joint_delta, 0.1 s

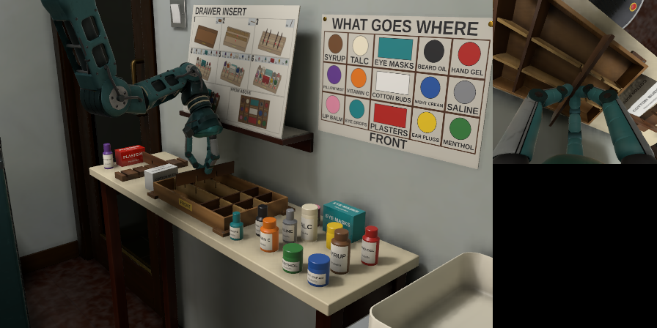R joints -27 10 89 -41 -106 -86, 414 94 906, 0 0 -100, -24 97 0, 1, tips 0 -12 153, 6 3 150, -6 3 150. Torso joints 826. Base. Camera -54 -1131 1335, 41 86 -31, 90 -44 -1

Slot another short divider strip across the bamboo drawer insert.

R489483501489525534513t500523487i479488484m521488484 B500500500
